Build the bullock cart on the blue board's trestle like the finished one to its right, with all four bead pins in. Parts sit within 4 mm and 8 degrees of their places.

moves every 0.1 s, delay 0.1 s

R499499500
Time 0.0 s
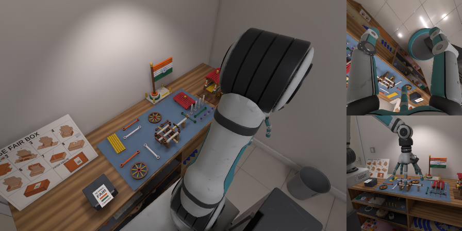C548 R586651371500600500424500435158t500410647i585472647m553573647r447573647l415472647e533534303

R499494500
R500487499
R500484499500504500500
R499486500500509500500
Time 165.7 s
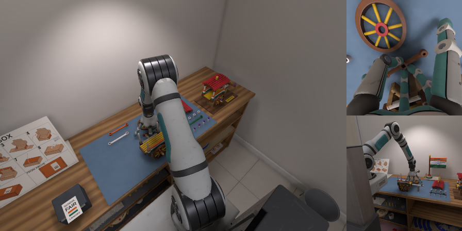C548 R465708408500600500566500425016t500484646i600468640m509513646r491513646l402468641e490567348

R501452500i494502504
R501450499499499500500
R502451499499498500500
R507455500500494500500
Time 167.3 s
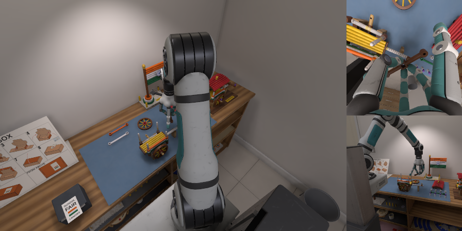C548 R497672409500600500596500529016t500483646i594470644m509512646r490513646l405469643e509545331

R524524500500474500500
R517528500500482499500
R510529499500490500500
R504524499501495500500
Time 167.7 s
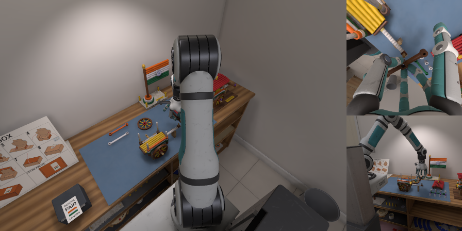C548 R507682410500600500578500562016t500483646i594470644m509512646r490513646l405469643e513549336

R501516499
R500507498
R500502498
hold
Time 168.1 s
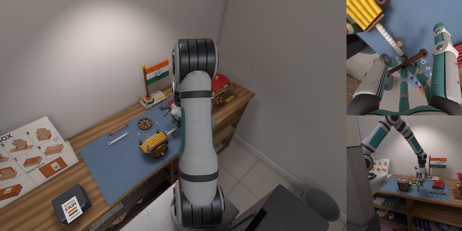C548 R508690409500600501575500566016t500483646i594470644m509512646r490513646l405469643e513552340

hold
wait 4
R500498499
hold
hold
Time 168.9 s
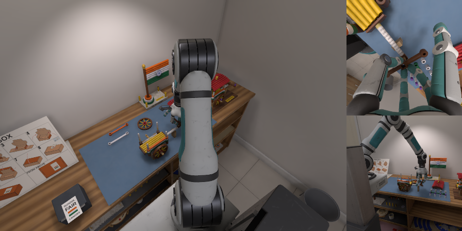C548 R508690409500600501576499565016t500483646i594470644m509512646r490513646l405469643e513552340

hold
hold
Rt500509495m499493497r502494497
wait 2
R501501500499500501500
R501502500499499501500
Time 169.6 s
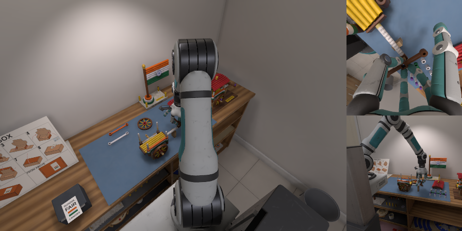C548 R508690409500600501576499565016t500483646i594470644m510512646r490513646l405469643e513552340

hold
R500500500
R500501499
R500503499
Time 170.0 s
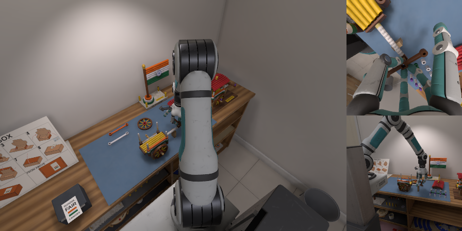C548 R508691410499600500575501566016t500483646i594470644m510512646r490513646l405469643e513553341

R501504499
R501503499
R500502499
R500500499
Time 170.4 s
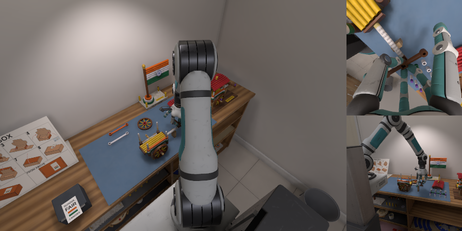C548 R508693410499600500575501566016t500483646i594470644m510512646r490513646l405469643e513554342

hold
hold
hold
R500504499
R500509499t500507496m498495497r501496498l496499498
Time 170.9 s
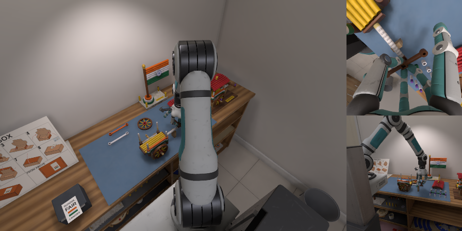C548 R508693410499600500575501566016t500483646i594470644m510512646r490513646l405469643e513555343

R500507499t500502499m499498499r500498499l499500499
R500503499t500499500m501500500r500501500l501500500
Rm501500500l502500501
R501500499t500499500m501501500r499501500l503501502
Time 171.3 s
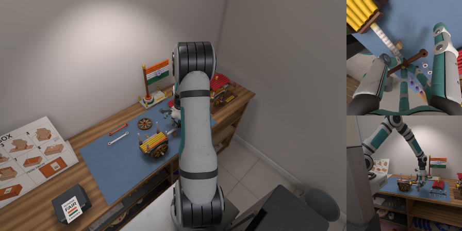C548 R508696410499600500575501566018t500482646i594470644m510513646r490513646l404469643e513556344

Rl502501502
R500500499t500497500i503499498m503503500r497503500l498500499
Rl495499497
Ri507498495m502503500l492497495
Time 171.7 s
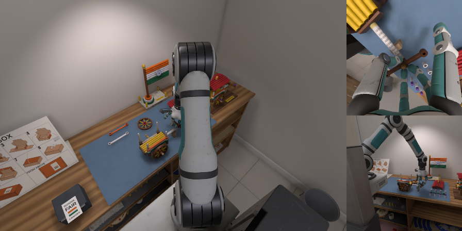C548 R508696410499600500575501566023t500480647i595469643m512515646r488515646l406469644e513556344

R501497499i511496492l488496492
R501490499i512496491l492497494
R499482499i511496492r500501500l490497492
R496479501499500500500i507498494l493498494
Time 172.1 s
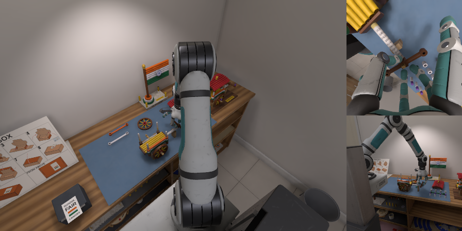C548 R508694410499600500575501566027t500478647i606466635m513517646r487517646l395466636e513554342

R491482504498500501500t500501500i505498496r501500500l493498494
R483490509498500502500
R475499514498500503500t500501500m499499500r501499500
R467506518497501505500t500503499i499500501m498498499r501498499l499500499
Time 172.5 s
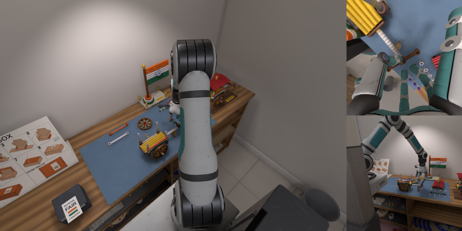C548 R502688413497600497575504566027t500479647i613463629m513517646r488517646l388464630e510555343

R462509521496501506500t500501500i500501500m499499500r500499500l499500499
R459510523496501506500t500501500m499499500r500499500
R458510523496501506500t500504498i498501502m498497498r502497498l501500500
R458510523496501506500t500501500i501499499m499499500r501499500l498499498
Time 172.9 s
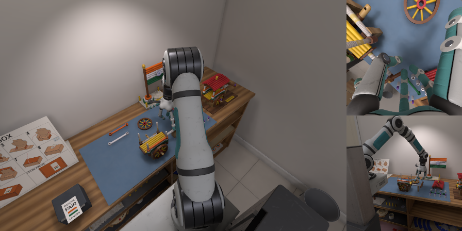C548 R484692422489599491575514564023t500481646i612464630m512516646r488516646l389464631e504566352

R458510522496501506500t500502499i499500500m499499499r501499499l498499498
R463510520496501505500t500499501i501499499m501501501r499501501
R469511517497501504500l498499498
R478515511498500503500t500502499i499500501m499499499r501499499l499500499
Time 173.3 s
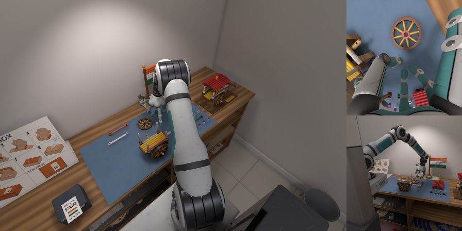C548 R468696430483597485575523562020t500483646i612464630m511515645r489515645l389464631e499578358

R487519506499500503500t500500501i499500500m500500501r500500501l498499498
R495519503t500501500m500500501r500500501
R499515501t500503499i499501501m498498499r501498499l500500499
R500508499t500499500i501500499m499500500r500501500l499500499
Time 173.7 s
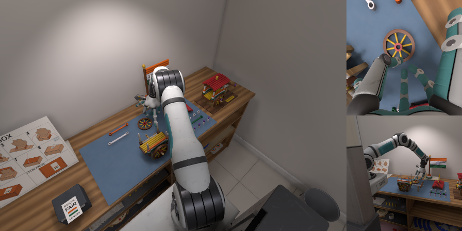C548 R461704434479596482574527561021t500483646i611464630m511515646r489515646l388463630e496589362

Ri501500499m500500501r500500501l498500498
Rt500498501m500500501r500500501
hold
hold
